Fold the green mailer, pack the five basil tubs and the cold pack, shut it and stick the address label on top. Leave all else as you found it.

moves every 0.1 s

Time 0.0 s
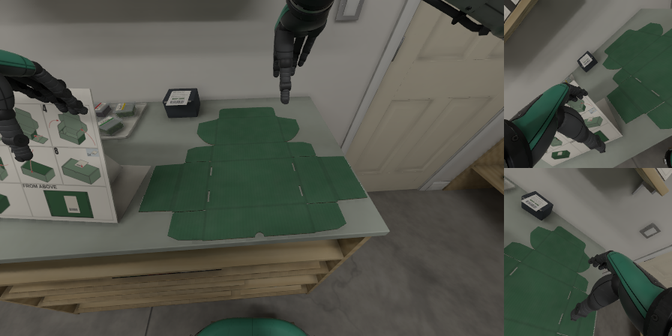C546 R514538342500600500500500600096t515488623i521606624m504606625r487607622l472604602e590520287 L424542309500600500498500400096t515512623i521394624m504394625r487393622l472396602e373540234 E500539

hold
B497497503
B490491511
B480482521
B471474530
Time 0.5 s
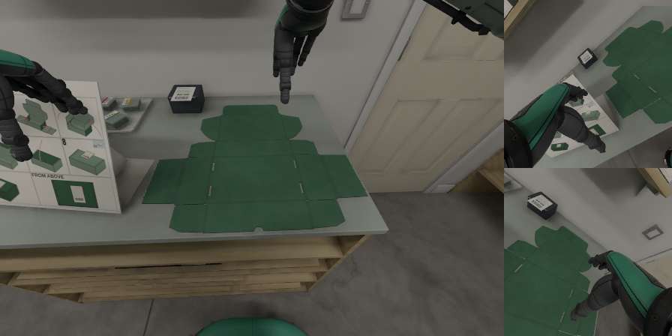C547 R514539341501600499500501600096t515488623i521606624m504606625r487607622l472604602e590520287 L424543309500600499498499400096t515512623i521394624m504394625r487393622l472396602e373540235 E500539

B466469536
L503497496 B464467539
B466468537
B471472532
B478480524
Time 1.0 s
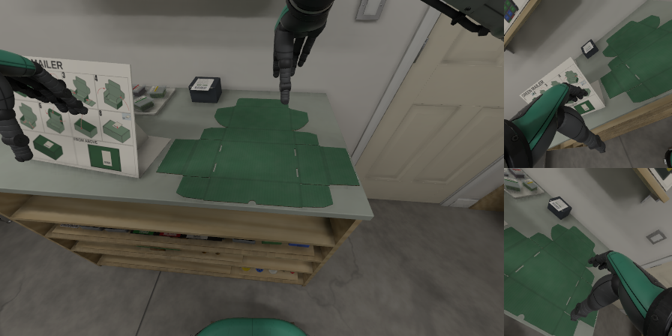C546 R514538342500600500500500600096t515488623i521606624m504606625r487607622l472604602e589520289 L424542309500600500498500400096t515512623i521394624m504394625r487393622l472396602e371540237 E500539

B487489514
hold
hold
R498501503
hold
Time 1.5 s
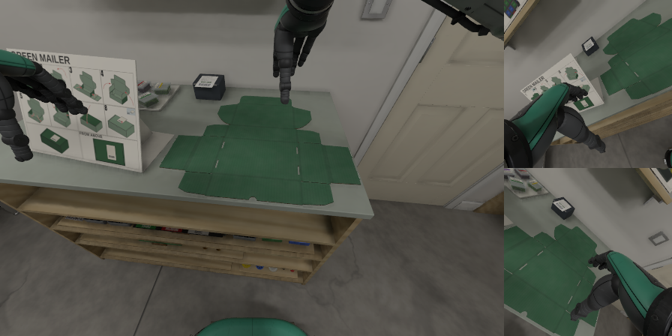C547 R514539342501600500500500600096t515488623i521606624m504606625r487607622l472604602e590520287 L424543309500600500498500400096t515512623i521394624m504394625r487393622l472396602e373540233 E500539

hold
hold
hold
hold
hold
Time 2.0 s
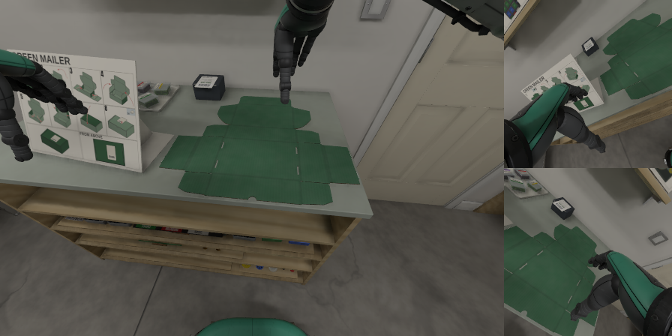C546 R514538342501600500500500600096t515488623i521606624m504606625r487607622l472604602e590520287 L424542309500600500498500400096t515512623i521394624m504394625r487393622l472396602e373540233 E500539

hold
Lt501500500i500499500
Lt520488503i501493497m500496500r500499500
Lt550458495i502483492m500486497r499491497l499498499
Lt559429477i504468479m500466488r498484494l495492495
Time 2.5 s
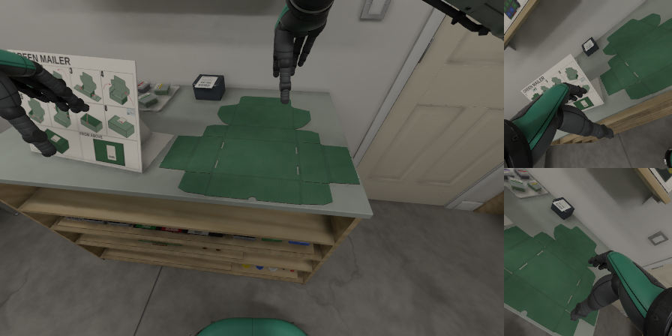C546 R514538342500600500500500600096t515488623i521606624m504606625r487607622l472604602e590520287 L424542309500600500498500400089t551489624i522384620m504384624r487388620l471395602e373540234 E500539

Lt534411458i505470478m500466485r496471483l491486489
Lt494421455m500472482l490485486
Lr498485489l493490490
Lt482480489i500497497m500492493l496494493
Lt494499501i496511509m500506506r499501501l499498497
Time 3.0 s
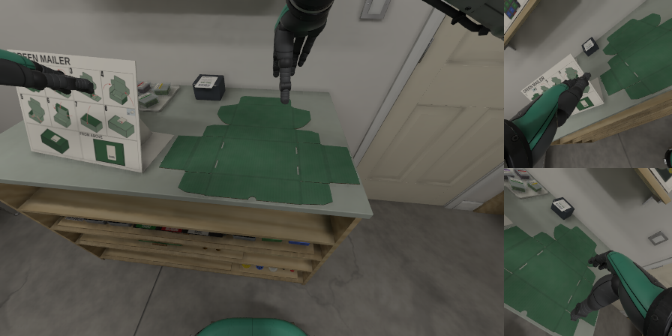C546 R514538342500600500500500600096t515488623i521606624m504606625r487607622l472604602e590520287 L424542309500600500499500400029t559398575i526361602m504348604r483361604l460378587e373540234 E500539

Lt496515510i491541524m500549522r501529516l501510508
Lt489529513i491572525m501593504r504573511l507547518
Lt477541507i495573513m502593464r506592474l514576495
Lt470542496i499552500m502557452r505566448l514567467
Lt477530493i501524496m501517468r503527456l517533457
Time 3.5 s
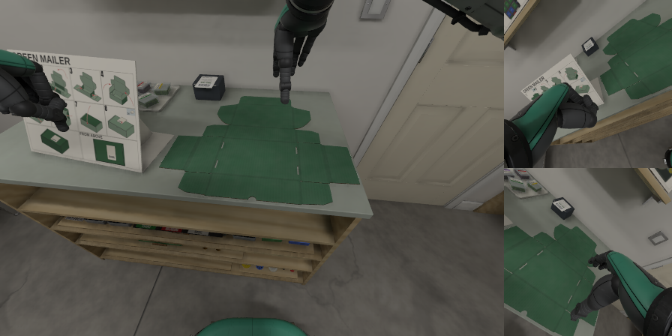C546 R514538342500600500500500600096t515488623i521606624m504606625r487607622l472604602e590520287 L424542309500600500499500400000t532444585i517446626m506456582r489459578l476459577e373540234 E500539

Lt486515494l507506476
Lt494504497i501504499m500500494r501501494l501501492
Rt501500500i500501500 Lt498502499r500499496l501500496
Rt520512503i501507497m500504500r500501500 Lt498502499l500500497
Rt550542495i502517492m500514497r499509497l499502499
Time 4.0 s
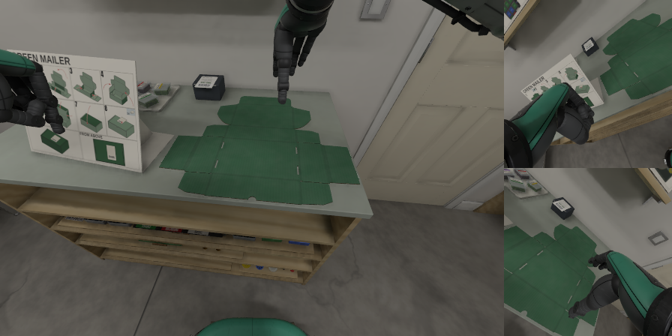C546 R514538342500600500500500600096t526494625i521608623m504609625r487607622l472604602e590520287 L424542309500600500498500400000t522456581i517452625m506456574r490459567l478461560e373540234 E500539

Rt559571477i504532479m500534488r498516493l495508495
Rt534589458i505530478m500534485r496530483l491514489 Lt499500499
Rt495579455m501528482r496523485l490515486
Rt478549471r497520484l493510490
Rt482519490i500503497m500508493r499508492l496506493
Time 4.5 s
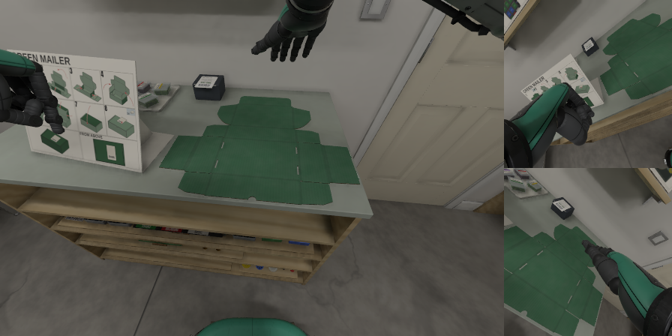C546 R514538342500600500500500600029t562600575i527639602m505650605r483642601l461620589e590520287 L424542309500600500498500400000t521456580i518452625m506456574r490459566l478461560e373540234 E500539

Rt493500503i496489509m499493506r500503497l499502497
Rt496485511i491459524m499451522r501473517l501490508
Rt488471513i491429525m500407504r504422514l507453518
Rt476459507i495427513m502407464r507403477l514424495
Rt469458495i499448500m503443453r506429449l514433467
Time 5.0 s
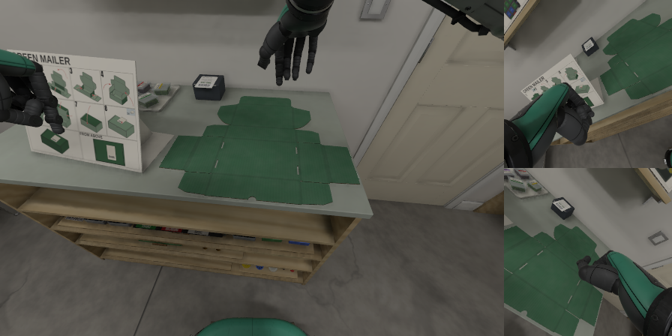C546 R514538342501600500500500600000t541569588i516565628m505550597r488551600l463553597e590520287 L424542309500600500498500400000t521456580i518452625m506456574r490459566l478461560e373540234 E500539

Rt477470494i501475496m502483468r504473457l517467457
Rt488485495l507494476
Rt493496497i501497499m500500494r500500494l501499492
Rt497499498i500497499l501500496
Rt498498499l500500497 L500500502
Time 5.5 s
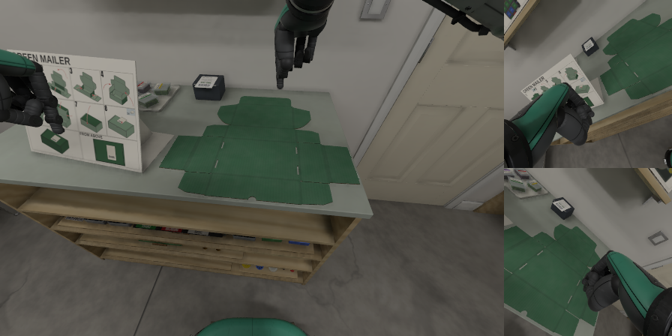C546 R514538342500600500500500600000t522546581i517549625m506544575r490540567l478539561e590520287 L424542309500600500498500400000t521456580i518452625m506456574r490459566l478461560e373540234 E500539

Rt499498499i500499500 L499501507501499498500
L497503514503497496500e502512506
L496506521504496494500e504517510
L496507528505496493500e505518512
L497510534505496492500e506519515
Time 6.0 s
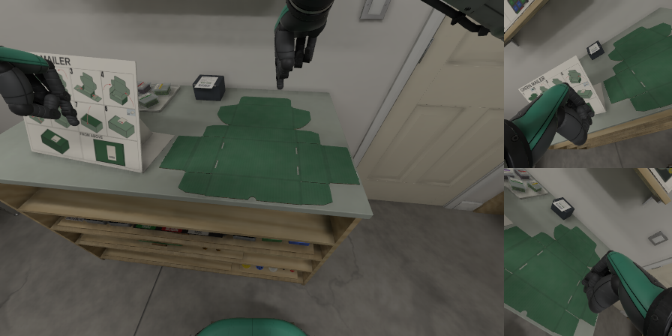C546 R514539342501600500500500600000t521544580i517548625m506544574r490540567l478539560e590520287 L423545320509599506504505400000t521456580i518452625m506456574r490459566l478461560e374545237 E500539

L501513539506496492500e508522519
L505516545507496493500e511522523
L511517549507497494500
L518519550507498496500
L525520550508499498500e518516531
